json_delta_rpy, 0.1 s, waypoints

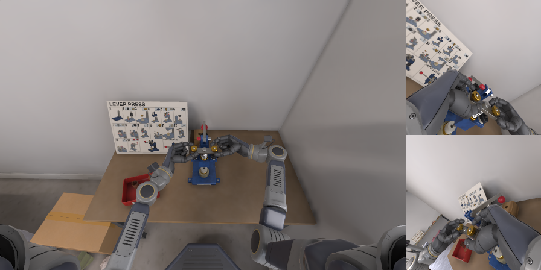R 488 -51 235, -31 94 -12, 95 31 0, 22, tips 15 21 124, 15 73 125, 7 44 75, -10 40 66, -21 39 60. L 486 42 235, 41 -90 -12, -91 -42 0, 23, tips 15 -21 125, 15 -73 126, 7 -44 75, -10 -40 66, -21 -39 60. Base. Head 0 49. Camera 111 0 752, 66 0 -75, 0 -100 0

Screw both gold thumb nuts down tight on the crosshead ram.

{"right": {"position": {"x": 0.0, "y": -1.7, "z": 1.4}, "rotation": {"roll": -0.1, "pitch": -0.2, "yaw": 0.0}, "grip": 0.10, "thumb": {"thumb_x": 0.0, "thumb_y": 10.0, "thumb_z": 0.0}, "index": {"index_x": 0.0, "index_y": -10.0, "index_z": 0.0}, "middle": {"middle_x": 0.0, "middle_y": 0.0, "middle_z": 0.1}, "ring": {"ring_x": -0.1, "ring_y": -0.2, "ring_z": 0.5}, "little": {"little_x": 0.4, "little_y": -0.5, "little_z": -0.7}}, "left": {"position": {"x": -1.1, "y": 0.3, "z": 2.0}, "grip": 0.08, "thumb": {"thumb_x": 0.0, "thumb_y": -12.0, "thumb_z": 0.0}, "index": {"index_x": 0.0, "index_y": 11.5, "index_z": 0.0}, "middle": {"middle_x": 0.0, "middle_y": 0.0, "middle_z": 0.1}, "ring": {"ring_x": 0.5, "ring_y": 0.0, "ring_z": -0.2}, "little": {"little_x": 0.2, "little_y": 0.0, "little_z": 0.1}}, "base": {"forward": -0.2, "left": 0.3, "turn_left": 0.0}, "head": {"pan": 0.5, "tilt": -0.2}}
